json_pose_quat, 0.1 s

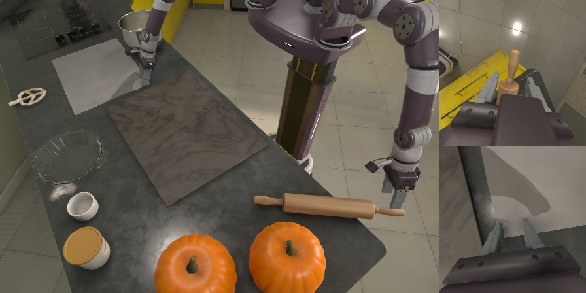R 567 -455 17, 40 -3 -92, -10 -100 -1, 41. L 261 660 92, 13 29 -95, 66 69 30, 58. Camera 894 683 880, -34 -51 -79, -80 60 -4
{"right": {"position": [0.567, -0.455, 0.017], "rotation": [0.007, 0.978, -0.048, 0.203], "gripper": 0.041}, "left": {"position": [0.261, 0.660, 0.092], "rotation": [0.009, 0.358, 0.920, 0.161], "gripper": 0.058}}

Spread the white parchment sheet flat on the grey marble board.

{"right": {"position": [0.566, -0.456, 0.013], "rotation": [0.009, 0.978, -0.053, 0.202], "gripper": 0.036}, "left": {"rotation": [0.009, 0.358, 0.919, 0.161]}}
